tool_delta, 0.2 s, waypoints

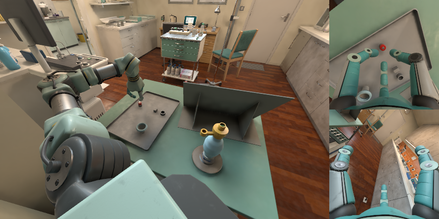R 530 312 -291, 41 7 91, 86 -37 -36, 142, tips 0 -82 147, 71 41 147, -71 41 147. L -160 452 622, -2 96 29, 44 -25 86, 30, tips 0 23 147, 20 -12 146, -20 -12 146. Base. Head 50 42. Camera 547, 0 67 74, 100 0 0

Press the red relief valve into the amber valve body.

R500500500500500500500 L501500526519490500501t500500500i500500500m500500500 B500500500 E500500
